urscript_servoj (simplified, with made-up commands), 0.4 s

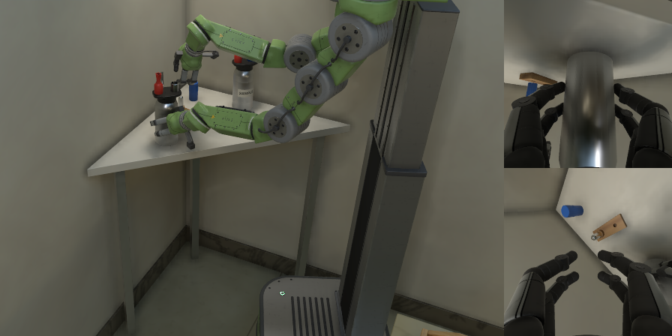R joints 10 -23 71 55 125 97 30, 535 -387 1001, 28 -48 -83, -25 80 -54, 29, tips 18 -23 147, 18 23 147, -18 23 146, -18 -23 147. L joints -36 29 -11 59 46 -30 -128, 572 -248 885, 49 -69 -54, 82 58 0, 67, tips 18 43 146, 18 -40 147, -18 -40 147, -18 43 147. Torso joints 833. Base. Camera 359 1517 1942, -3 -82 -57, -100 0 6
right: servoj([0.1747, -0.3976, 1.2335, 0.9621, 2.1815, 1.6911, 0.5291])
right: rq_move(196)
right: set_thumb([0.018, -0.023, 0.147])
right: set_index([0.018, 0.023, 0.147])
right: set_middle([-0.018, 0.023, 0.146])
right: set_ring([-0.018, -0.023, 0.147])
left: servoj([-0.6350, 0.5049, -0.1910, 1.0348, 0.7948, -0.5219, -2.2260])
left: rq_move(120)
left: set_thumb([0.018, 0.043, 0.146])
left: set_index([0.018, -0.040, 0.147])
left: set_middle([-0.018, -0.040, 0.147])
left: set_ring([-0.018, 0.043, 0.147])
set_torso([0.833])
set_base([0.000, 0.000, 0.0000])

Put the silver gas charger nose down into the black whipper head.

right: servoj([0.1933, -0.4369, 1.1781, 0.8690, 2.1415, 1.3763, -0.0604])
right: set_thumb([0.018, -0.022, 0.146])
right: set_index([0.018, 0.022, 0.147])
right: set_ring([-0.018, -0.022, 0.147])
left: servoj([-0.6346, 0.5024, -0.1916, 1.0367, 0.8013, -0.5178, -2.2344])
left: rq_move(150)
left: set_thumb([0.019, 0.025, 0.144])
left: set_index([0.019, -0.010, 0.141])
left: set_middle([-0.017, -0.010, 0.140])
left: set_ring([-0.017, 0.010, 0.140])
